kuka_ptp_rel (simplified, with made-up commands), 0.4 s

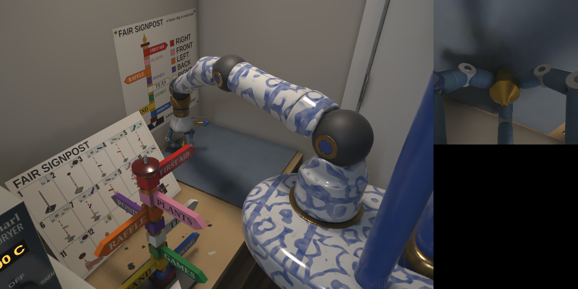R joints 19 78 -7 45 8 58 -115, 645 -233 32, 0 0 -100, -1 100 0, 27, tips 0 -23 132, 19 11 132, -18 10 132. Torso joints 573. Base. Camera -7 576 715, 44 -72 -54, -85 -53 1

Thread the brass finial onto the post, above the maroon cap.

PTP_REL {A1 -0.94, A2 -12.85, A3 0.40, A4 9.83, A5 -1.19, A6 2.84, A7 -0.36}
GRIP(12.4)
SET_thumb({thumb_x 0.0, thumb_y 1.2, thumb_z -0.1})
SET_index({index_x -1.7, index_y -0.4, index_z -1.0})
SET_middle({middle_x 1.6, middle_y 0.1, middle_z 0.3})
